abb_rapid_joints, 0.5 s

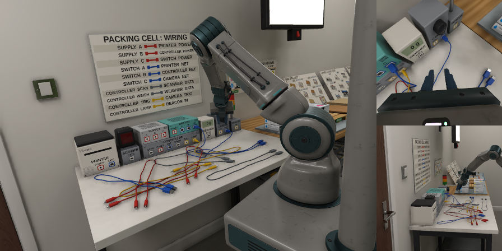R joints -13 43 -54 105 58 23 -23, 588 -308 129, 36 -41 -84, -76 -65 -1, 26. Torso joints 480. Base. Camera -139 569 415, 73 -64 -25, -68 -73 -10
MoveAbsJ [-12.9,42.6,-54.0,105.1,58.4,23.2,-23.4], vmax, fine, tool0;
g_MoveTo 25.7;
Set_torso [479.6];
Set_base [0.0,0.0,0.0];

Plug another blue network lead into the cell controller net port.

MoveAbsJ [-13.6,59.2,-70.5,103.7,56.9,36.7,10.3], vmax, fine, tool0;
